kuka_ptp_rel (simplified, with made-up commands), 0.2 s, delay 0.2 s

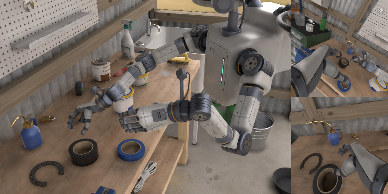R joints 65 21 -74 65 -164 64 -49, 675 -121 96, 57 34 -75, 50 -87 -2, 56, tips 15 12 124, 24 82 125, 6 83 125, -10 40 66, -21 39 60. L joints 37 26 11 104 69 -88 41, 504 160 295, 6 -86 -51, -100 -5 -3, 96, tips 15 12 123, 21 -106 124, 4 -106 125, -13 -107 122, -28 -104 102. Torso joints 643. Camera 777 894 817, -32 -80 -51, -92 40 -4

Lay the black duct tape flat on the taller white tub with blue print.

R: PTP_REL {A1 1.31, A2 -4.83, A3 -4.56, A4 -9.16, A5 1.41, A6 -4.98, A7 2.34}
R: GRIP(43.0)
R: SET_thumb({thumb_x 0.1, thumb_y 1.4, thumb_z 0.0})
R: SET_index({index_x 0.0, index_y -2.2, index_z 0.0})
R: SET_middle({middle_x 0.0, middle_y -1.8, middle_z 0.0})
L: PTP_REL {A1 -0.13, A2 -0.05, A3 -0.01, A4 0.19, A5 -0.06, A6 0.03, A7 0.04}
